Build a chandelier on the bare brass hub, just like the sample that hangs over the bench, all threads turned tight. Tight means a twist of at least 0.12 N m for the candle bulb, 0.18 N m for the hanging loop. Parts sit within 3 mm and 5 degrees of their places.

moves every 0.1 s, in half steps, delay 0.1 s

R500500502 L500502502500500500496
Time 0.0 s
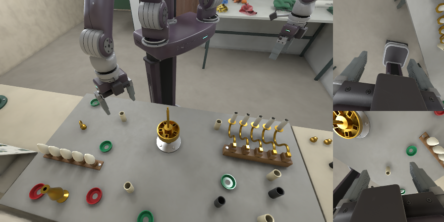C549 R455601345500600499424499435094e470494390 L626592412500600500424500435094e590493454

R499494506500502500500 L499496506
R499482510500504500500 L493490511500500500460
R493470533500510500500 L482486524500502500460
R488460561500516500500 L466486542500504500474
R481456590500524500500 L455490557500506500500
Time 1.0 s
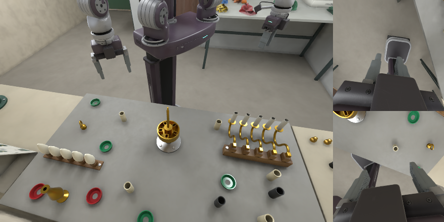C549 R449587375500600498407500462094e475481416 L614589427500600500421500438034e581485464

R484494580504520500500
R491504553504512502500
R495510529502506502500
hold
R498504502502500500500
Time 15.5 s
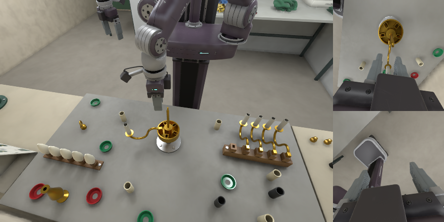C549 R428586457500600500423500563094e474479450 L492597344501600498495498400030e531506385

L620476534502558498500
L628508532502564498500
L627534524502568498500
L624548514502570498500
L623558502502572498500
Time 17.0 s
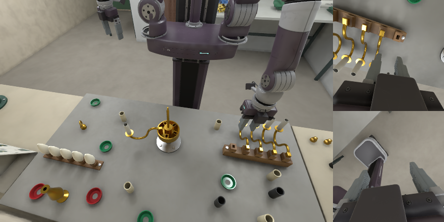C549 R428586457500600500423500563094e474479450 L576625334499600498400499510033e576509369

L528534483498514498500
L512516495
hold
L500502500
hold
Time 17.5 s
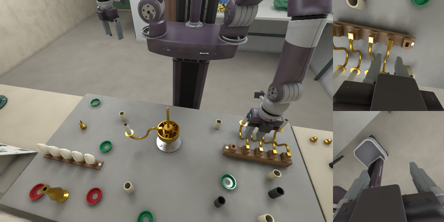C549 R428586457500600500423500563094e474479450 L582632330499600498402500522033e580516364

L502506500
L500516502
L500530502
L500552502
L502566500
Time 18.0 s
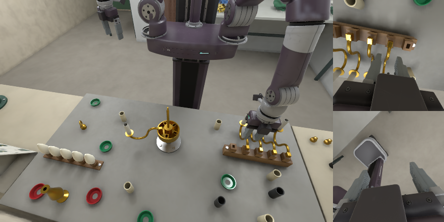C549 R428586457500600500423500563094e474479450 L582637329500600498402500521033e580518363

L500558500
L500538502
L500518502
hold
L500502502
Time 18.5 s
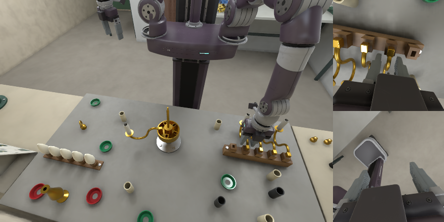C549 R428586457500600500423500563094e474479450 L583647329500600498402500521033e581528359

hold
L500502502498500500467
hold
hold
hold
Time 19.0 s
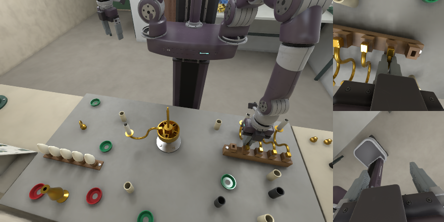C549 R428586457500600500423500563094e474479450 L583647329500600497402500521009e581528359

L500498502
L500486502
L500466502
L500444502500500500500
L490432505500498500500
L459428516502492500500
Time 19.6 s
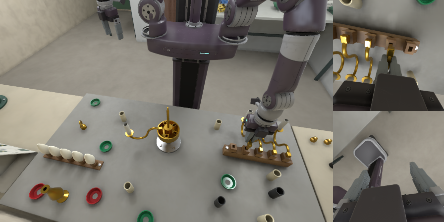C549 R428586457500600500423500563094e474479450 L582639330500600497402500521009e580522361

L424434526502486500500
L397448534502480500500
L381460540502476502500
L376470542504474502500
L376474542504472502500
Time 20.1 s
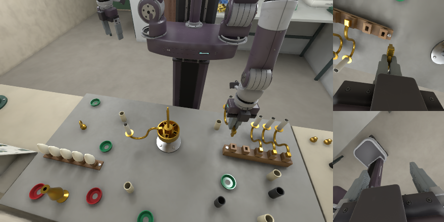C549 R428586457500600500423500563094e474479450 L559624337501600497400501505009e567508370

L374478543502472502500
L374480545502472502500
L374482545504472502500
L374482543502472504500
L372488543502472504500
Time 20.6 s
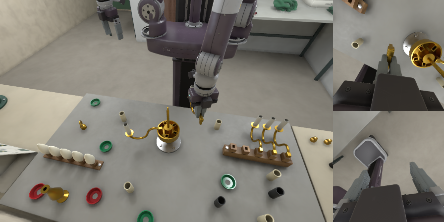C549 R428586457500600500423500563094e474479450 L530619347501600498402501482009e547504380

L376498542502474502500
L387514539502480502500
L407530531502486502500
L444536520502490502500
L475534509
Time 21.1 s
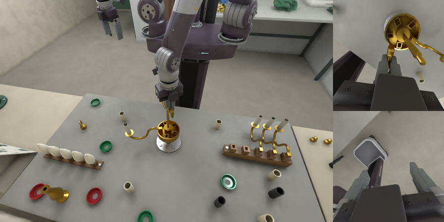C549 R428586458500600500423500563094e474479450 L500620357501600500407501463009e530509386

hold
L500508502
L502502502
hold
L500502500
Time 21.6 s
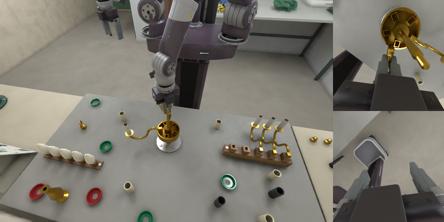C549 R428586457500600500423500563094e474479450 L497624358500600500408500461009e527513386

L494510497
L487518493
L481526492500500500500
L481528492
L490522497
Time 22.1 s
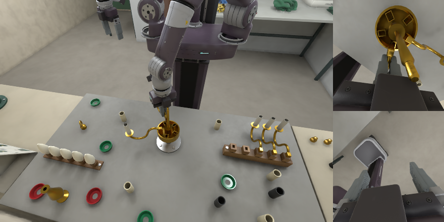C549 R428586457500600500423500563094e474479450 L493628356501600500408501461009e525516384

L498514500
L502510500
L504510500500500500500
L502508502
L502508502
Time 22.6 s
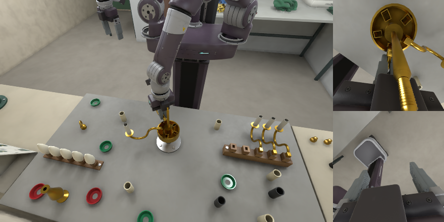C549 R428586457500600500423500563094e474479450 L492631356501600500408501461009e523520383

hold
hold
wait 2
L502502502
L502510500
L502516500
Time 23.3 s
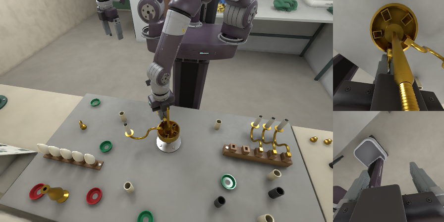C549 R428586457500600500423500563094e474479450 L492632356501600500408501461009e523521383

L502518502
L502516502
hold
hold
hold
